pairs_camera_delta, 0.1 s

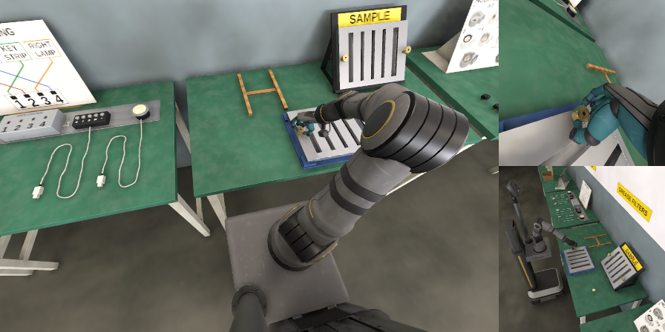R 194 -131 726, 0 50 86, -72 -60 35, 12, tips 12 22 91, 16 56 92, 6 38 53. Base. Camera 602, 0 -50 -86

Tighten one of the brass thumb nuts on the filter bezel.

position x=+1 y=+0 z=+0 rotation rx=+0.0 ry=+0.4 rz=+0.5 grip=-12 thumb thumb_x=+3 thumb_y=+5 thumb_z=-2 index index_x=+0 index_y=-5 index_z=-2 middle middle_x=+0 middle_y=+0 middle_z=+0 | base forward=+0 left=+0 turn_left=+0.0
